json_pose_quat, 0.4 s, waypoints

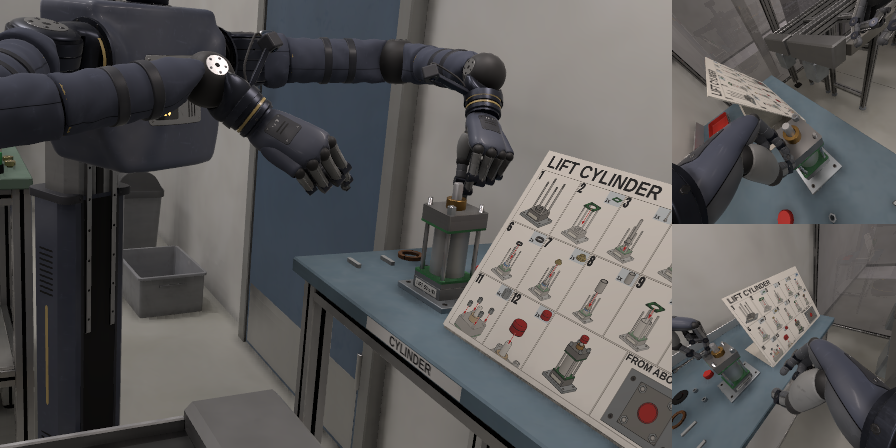R 495 -63 205, 12 70 -71, 99 -17 0, 11, tips 15 28 124, 15 65 125, 6 43 74, -10 40 66, -21 39 59. L 584 192 168, -14 -16 -98, -71 70 -1, 2, tips 16 -35 124, 16 -58 125, 6 -45 63, -10 -43 56, -22 -42 51. Base. Camera 1055 -956 427, -51 82 -26, 84 54 9
{"right": {"position": [0.495, -0.063, 0.205], "rotation": [0.247, -0.705, -0.596, -0.293], "gripper": 0.011, "thumb": [0.015, 0.028, 0.124], "index": [0.015, 0.065, 0.125], "middle": [0.006, 0.043, 0.074], "ring": [-0.010, 0.040, 0.066], "little": [-0.021, 0.039, 0.059]}, "left": {"position": [0.584, 0.192, 0.168], "rotation": [0.097, 0.382, -0.918, 0.044], "gripper": 0.002, "thumb": [0.016, -0.035, 0.124], "index": [0.016, -0.058, 0.125], "middle": [0.006, -0.045, 0.063], "ring": [-0.010, -0.043, 0.056], "little": [-0.022, -0.042, 0.051]}, "base": [0.000, 0.000, 0.000]}

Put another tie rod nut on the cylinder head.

{"right": {"position": [0.494, -0.064, 0.205], "gripper": 0.012, "middle": [0.007, 0.043, 0.073], "little": [-0.022, 0.039, 0.060]}, "left": {"position": [0.582, 0.191, 0.169], "rotation": [0.094, 0.433, -0.895, 0.049], "gripper": 0.000, "thumb": [0.017, -0.038, 0.123], "index": [0.017, -0.055, 0.124], "middle": [0.006, -0.046, 0.063], "little": [-0.021, -0.041, 0.051]}}
